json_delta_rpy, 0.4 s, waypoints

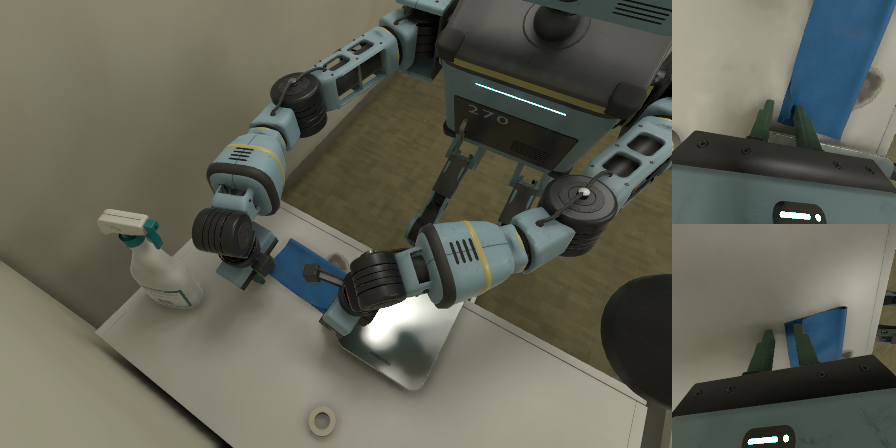R 641 -281 822, -24 1 -97, -97 0 24, 28. L 642 -114 821, 6 -34 -94, -100 -2 -6, 29. Camera 879 51 1528, -48 -32 -82, -55 84 -1

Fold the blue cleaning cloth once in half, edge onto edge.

{"right": {"position": {"x": 3.3, "y": 0.3, "z": 0.7}, "rotation": {"roll": -0.1, "pitch": -0.1, "yaw": 0.0}}, "left": {"position": {"x": 2.4, "y": 0.4, "z": -0.2}, "rotation": {"roll": 0.0, "pitch": -0.1, "yaw": 0.1}}}
